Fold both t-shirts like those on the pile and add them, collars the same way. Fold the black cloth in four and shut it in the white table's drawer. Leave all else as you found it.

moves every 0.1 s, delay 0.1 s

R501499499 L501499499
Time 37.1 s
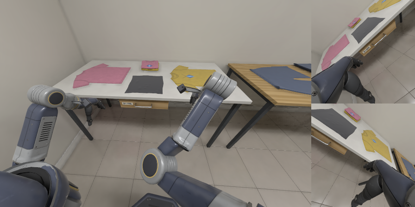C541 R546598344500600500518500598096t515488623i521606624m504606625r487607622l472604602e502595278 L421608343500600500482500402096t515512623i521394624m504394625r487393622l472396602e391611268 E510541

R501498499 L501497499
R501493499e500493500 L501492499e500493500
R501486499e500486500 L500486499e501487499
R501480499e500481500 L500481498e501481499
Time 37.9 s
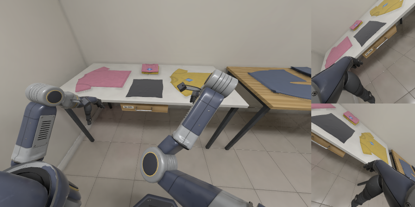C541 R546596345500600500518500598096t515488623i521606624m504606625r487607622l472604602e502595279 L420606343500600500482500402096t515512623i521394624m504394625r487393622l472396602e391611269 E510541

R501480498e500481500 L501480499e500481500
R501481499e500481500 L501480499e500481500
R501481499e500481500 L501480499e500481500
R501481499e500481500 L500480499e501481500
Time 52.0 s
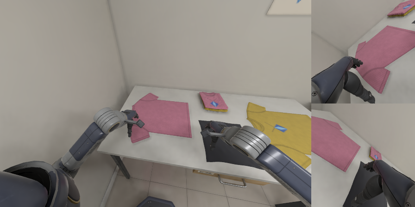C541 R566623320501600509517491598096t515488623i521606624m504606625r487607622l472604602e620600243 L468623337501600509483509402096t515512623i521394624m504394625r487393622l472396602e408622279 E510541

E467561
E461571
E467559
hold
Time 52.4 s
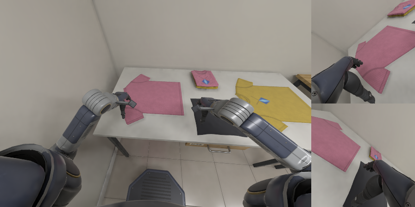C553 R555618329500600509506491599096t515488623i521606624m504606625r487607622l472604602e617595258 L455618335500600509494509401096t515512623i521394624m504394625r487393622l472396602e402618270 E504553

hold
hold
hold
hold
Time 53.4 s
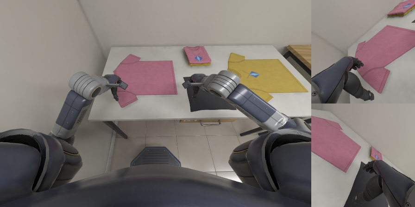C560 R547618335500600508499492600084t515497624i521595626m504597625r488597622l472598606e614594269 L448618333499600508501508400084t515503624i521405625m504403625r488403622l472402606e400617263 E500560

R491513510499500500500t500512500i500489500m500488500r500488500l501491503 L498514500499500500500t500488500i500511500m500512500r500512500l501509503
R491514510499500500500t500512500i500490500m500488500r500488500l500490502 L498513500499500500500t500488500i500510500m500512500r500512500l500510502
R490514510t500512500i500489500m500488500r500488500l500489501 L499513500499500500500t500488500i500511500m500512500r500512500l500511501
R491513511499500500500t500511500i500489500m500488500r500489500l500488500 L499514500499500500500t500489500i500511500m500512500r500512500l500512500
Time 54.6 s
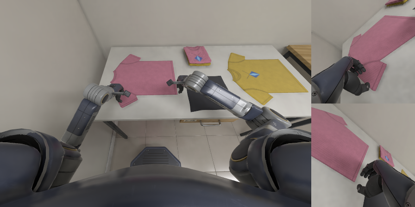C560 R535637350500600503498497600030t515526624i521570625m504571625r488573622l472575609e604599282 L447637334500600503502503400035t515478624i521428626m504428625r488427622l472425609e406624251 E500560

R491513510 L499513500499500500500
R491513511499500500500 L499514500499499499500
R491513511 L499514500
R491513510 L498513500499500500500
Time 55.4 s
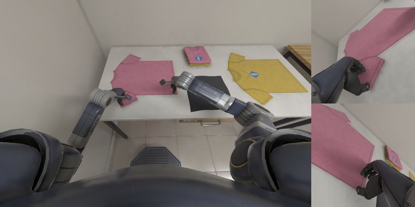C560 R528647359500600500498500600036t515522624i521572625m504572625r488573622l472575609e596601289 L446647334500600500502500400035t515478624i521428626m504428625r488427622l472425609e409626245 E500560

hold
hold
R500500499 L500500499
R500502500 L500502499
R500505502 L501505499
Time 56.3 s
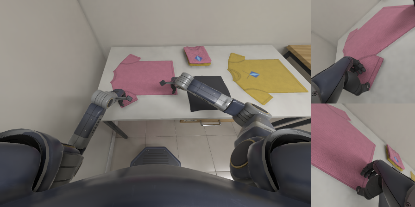C560 R529651360500600500498500600036t515522624i521572625m504572625r488573622l472575609e594603289 L446650335500600500502500400035t515478624i521428626m504428625r488427622l472425609e410626244 E500560

R500504500 L500500499
R500503499500500500500 L500501499
L500502499
R500500499 L500502499
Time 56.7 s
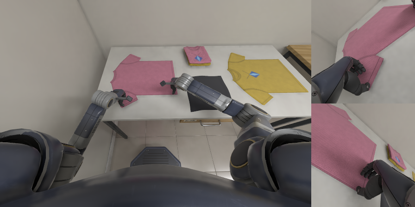C560 R529653361500600500498500600036t515522624i521572625m504572625r488573622l472575609e594603288 L446651335500600500502500400035t515478624i521428626m504428625r488427622l472425609e410627244 E500560

R500501499
L500501499
R500501499 L500501499
Ri500501500 L500502499
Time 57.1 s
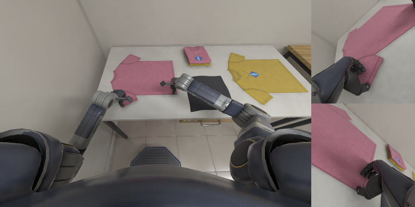C560 R529653361500600500498500600036t515521624i521572625m504572625r488573622l472575609e594603288 L446652335500600500502500400035t515478624i521428626m504428625r488427622l472425609e410627244 E500560

R500502499 L500502499
L500502499
hold
Rm500500501
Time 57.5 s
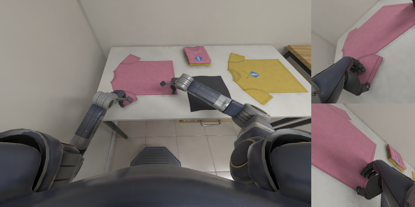C560 R529653361500600500498500600036t515521624i521572625m504572625r488573622l472575609e594604288 L446653335500600500502500400035t515478624i521428626m504428625r488427622l472425609e410627243 E500560

Ri500501501
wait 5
Ri500502500m500501500 L500501499
L500502499
hold
Ri501502500 L500502499t500501500
hold
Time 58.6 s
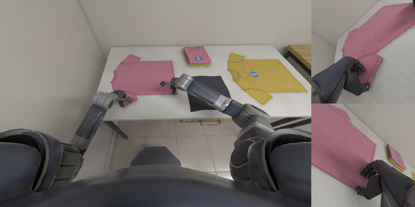C560 R529653361500600500498500600036t515521624i521572625m504572625r488573622l472575609e594604289 L446653335500600501502500400035t515478624i521428626m504428625r488427622l472425609e410627243 E500560

hold
R500502499i500502500
R500503499 Li500500499
hold
R500502499
Rt499501501i500502501m500501501
Li500500501
hold
Ri500501500
Lt500502500
Rt500500499
Rt500507499i500496500m500496500r500496500l500496500 L500502500t500497500i500505500m500504500r500504500l500504500
Ri500495500m500495500r500495500l500495500 Lt500496500i500506500m500505500r500505500l500505500
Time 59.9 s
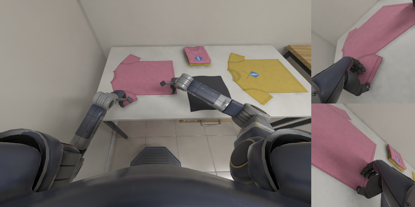C560 R529653361500600500498500600035t515522625i521573625m504572625r488573622l472575609e594604289 L446653335500600501502501400035t515478624i521428626m504428625r488427622l472425609e410627243 E500560

R500502500t500505500i500495500m500495500r500495500l500495500 L500502500i500506500m500505500r500505500l500505500
R500502500t500504500i500495500m500495500r500495500l500495500 L500502501t500496500i500507500m500505500r500505500l500505500
R500502501t500503500i500495500m500495500r500495500l500495500 L500502501t500496500i500507500m500505500r500505500l500505500
Rt500504500i500495500m500495500r500495500l500495500 L500503501t500496500i500507499m500505500r500505500l500505500
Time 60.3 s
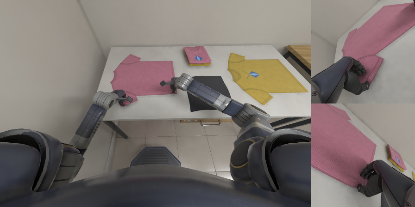C560 R529653362500600500498499600023t515529624i521567626m504566625r488566622l472568609e594603289 L446653336500600501502501400024t515474624i521435626m504435625r488434622l472432609e410627244 E500560

R501503501t500504500i500495500m500495500r500495500l500495500 Lt500496500i500507499m500505500r500505500l500505500
Rt500504500i500495500m500495500r500495500l500495500 L500503500t500496500i500507500m500505500r500505500l500505500
R500502500t500504500i500495500m500495500r500495500l500495500 L500502501t500495500i500505500m500505500r500505500l500505500
R500503501t500505500i500494500m500495500r500495500l500495500 L500503502t500495500i500506500m500505500r500505500l500505500
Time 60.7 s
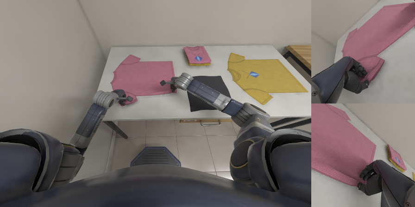C560 R529653363500600501497499600013t515533624i521561626m504560625r488560622l472562609e594603289 L446653337500600501502501400014t515470624i521442626m504441625r488441622l472438609e410627244 E500560

R501503501t500505500i500494500m500495500r500494500l500495500 L500503501t500495500i500507499m500505500r500505500l500505500
R501503500t500505500i500494500m500495500r500494500l500495500 L500502501t500495500i500506499m500505500r500505500l500506500
R500504501t500506500i500493500m500495500r500494500l501494500 Lt500494500i500506499m500505500r500506500l501506500
Rt500507499i500493499m500495500r500494500l501494500 Lt500494500i500505499m500505500r500506500l501506500
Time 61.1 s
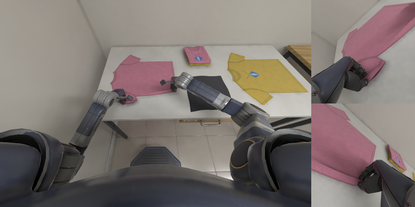C560 R528653364500600501497499600003t515536625i521554626m504554626r488552622l472554609e593603290 L446653338500600500502500400001t515465625i521450625m504448625r488448622l472446609e410627246 E500560

Rt500505499i500493498m500494499l500495500 L500503500t500493500m500505500r500505500l500505500
R501504499t500503498m500494499 Lt500495499i500501499m500503499
Rt501511497i499494498m500498499 Lt502483494i499509497m500504498
R501503499t502525491i498487495m501495497 Lt504469487i498516493m501508496
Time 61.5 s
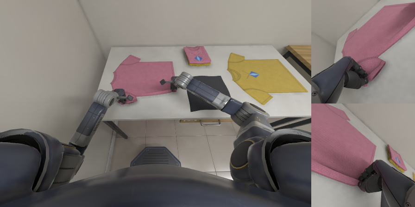C560 R528653364500600500497500600000t515536625i521551626m504550626r488548622l472549609e593603290 L446653338500600500502500400000t514464626i521451625m504451625r487452622l472451609e410627246 E500560

Rt504537483i498481491m501492495 L499502500t505460480i497521490m501510495
Rt505539480i498479490m501490495
Rt505539480i499478490
L500502499
hold
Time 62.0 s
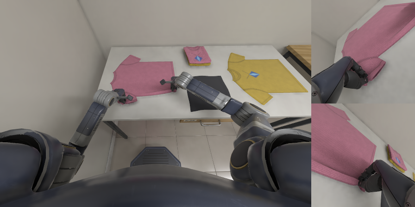C560 R529653364500600500497500600000t515539625i522552626m505551626r488548622l472549609e593603290 L446653338500600500502500400000t514462625i521451625m505451625r488453622l472451609e410627246 E500560

Rm500490494
hold
hold
R501503500
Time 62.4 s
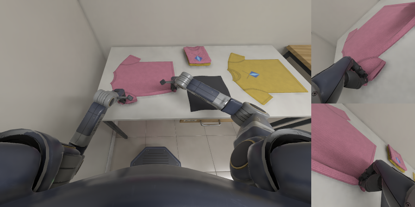C560 R528653364500600500497500600000t514540625i521552626m503550624r488548622l472549609e593603290 L446653338500600500502500400000t514462625i521451625m505451626r488453622l472451609e410627246 E500560

hold
L500501500
R501501500 L500497501
R501498500 L500492503
R501494500 L500486505
R500490500 L500480505
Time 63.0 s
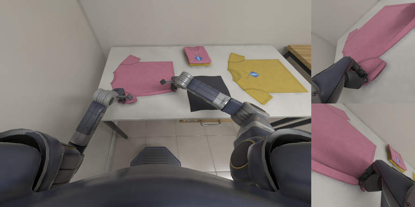C560 R529652364500600500497500600000t514541625i521552626m503550624r488547622l472549609e593603290 L446651338500600500502500400000t514462625i521451625m505451626r488453622l472451609e410626247 E500560

R500487500 L500478505500500500500
R500487500 L500478506
R500488501m502491496 L500478506
R500489501 L500479506
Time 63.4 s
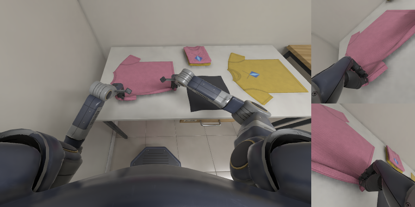C560 R529648364500600500498500600000t514542624i521552626m503550624r488547622l472549609e594601291 L445642341500600500502500400000t514462625i521451625m505451626r488453622l472451609e407623255 E500560

R500491500 L500483505
R501493500 L500488503
L501494501
R500498499
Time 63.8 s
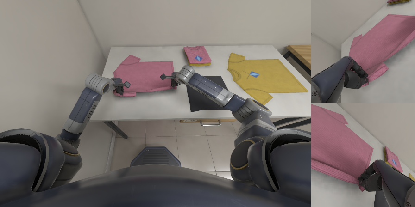C560 R529644364500600500498500600000t514542624i521552626m505550625r488547622l472549609e594600292 L446635343500600500502500400000t514462625i521451625m505451626r488453622l472451609e404620261 E500560

R500499499 L500499499
hold
hold
hold
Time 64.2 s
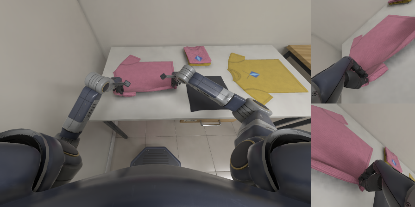C560 R529644364500600500498500600000t514542624i521552626m505550625r488547622l472549609e594600292 L446634344500600500502500400000t514462625i521451625m505451626r488453622l472451609e404620262 E500560

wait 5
R500499501499501500500 L500498505499500500500
R500499503498501500500 L500496512498500500500
R500499506497500499500 L499494519497500500500e494484526
R500499508496500499500 L499492524497499500500
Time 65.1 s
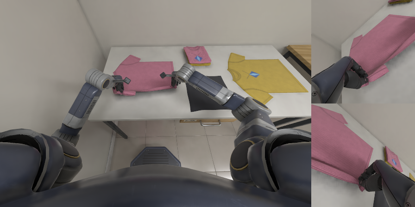C560 R528644366500600497498503600000t514542624i521552626m505550625r488547622l472549609e593598294 L445633349500600497502497400000t514462625i521451625m505451626r488453622l472451609e402616269 E500560

R501498508496500500500 L500490526497500500500
R501498507496500500500e495491510 L500490526497500500500
R501498508496500500500e494490511 L500490527497500500500
R500498508496500500500 L500490527497500500500
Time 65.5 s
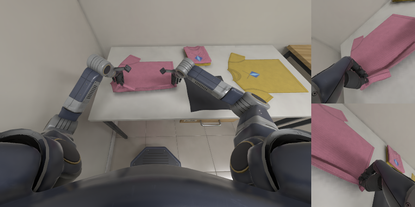C560 R529643370501600490498510599000t514542624i521552626m505550625r488547622l472549609e590595298 L445629360500600491502491400000t514462625i521451625m505451626r488453622l472451609e402608281 E500560

R500498508496500500500 L499490526497500500500
R500498507496500500500 L499491525497500500500
R500498506496500500500 L500492520498500500500
R500498504 L500494514499500500500
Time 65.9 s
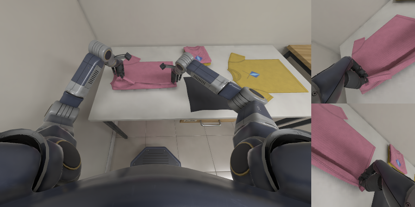C560 R529643372501599484498516599000t514542624i521552626m505550625r488547622l472549609e588593300 L445626370500599486502486401000t514461625i521451625m505451626r488453622l472451609e404602289 E500560

R500499501499500500500 L500497507
R500499499
hold
hold
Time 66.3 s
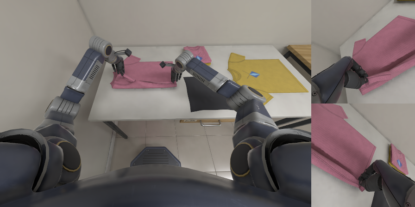C560 R529642373501598482498518598000t514542624i521552626m505550625r488547622l472549609e587592302 L445625373500599486502486401000t514461625i521451625m505451626r488453622l472451609e406599293 E500560

hold
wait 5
L500499498
R500500497 L500499497 B502500500
R501500495 L500499496 B504500500
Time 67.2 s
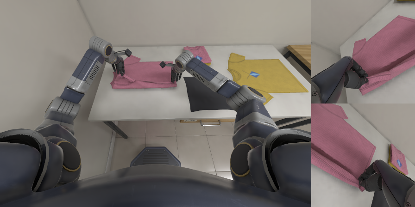C560 R528642373501598483498517598000t514542624i521552626m505550625r488547622l472549609e587592302 L445625373500599486502486401000t514461625i521451625m505451626r488453622l472451609e406599292 E500560

R501500494 L501500494 B505500500
R501500493 L501500493 B506500501
R501499490 L501499491e496500497 B508500501
R501499488 L501499489 B510500501
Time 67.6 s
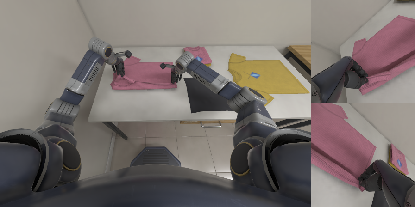C560 R529642371500598483499517598000t514542624i521552626m505550625r488547622l472549609e588593300 L445625371500599486502486401000t514461625i521451625m505451626r488453622l472451609e405600291 E500560

R501499488 L501499488 B512500500
R502500487 L501499487 B513500501
R502500485 L501500486 B513500501
R501499484e506501495 L501500485 B514500501
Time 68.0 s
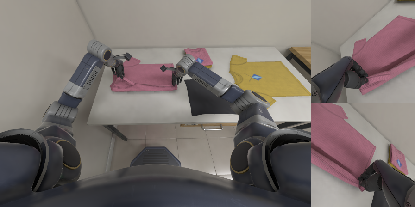C560 R529642365500598483498517598000t514542624i521552626m505550625r488547622l472549609e590595297 L445625365500599486502486401000t514461625i521451625m505451626r488453622l472451609e403601288 E500560

R501499483e506500495 L501499484 B515500501
R502500483 L502499484 B516500501
R502500484 L502499484499501500500 B516501501
R501500483499501500500 L501499483 B516501501
